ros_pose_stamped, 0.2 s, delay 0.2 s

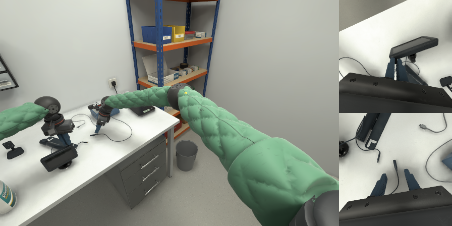R 1019 66 805, 9 51 -85, 98 -18 0, 48. L 838 194 901, 0 0 -100, 22 97 0, 7. Base. Camera 147 -37 1432, 74 -37 -56, -44 -90 1
right_pose: {position: {x: 1.0192, y: 0.0661, z: 0.8053}, orientation: {x: -0.739, y: -0.617, z: -0.208, w: 0.174}}
right_gripper: {position: 0.0476}
left_pose: {position: {x: 0.8378, y: 0.1943, z: 0.9012}, orientation: {x: -0.112, y: -0.994, z: 0.001, w: 0.001}}
left_gripper: {position: 0.0068}
base: {forward: 0.0000, left: 0.0000, turn_left: 0.000}

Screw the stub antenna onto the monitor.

right_pose: {position: {x: 1.0191, y: 0.0663, z: 0.8054}, orientation: {x: -0.739, y: -0.617, z: -0.208, w: 0.173}}
left_pose: {position: {x: 0.8375, y: 0.1946, z: 0.9009}, orientation: {x: -0.529, y: -0.849, z: 0.003, w: 0.001}}
left_gripper: {position: 0.0000}
base: {forward: -0.0001, left: 0.0000, turn_left: 0.000}
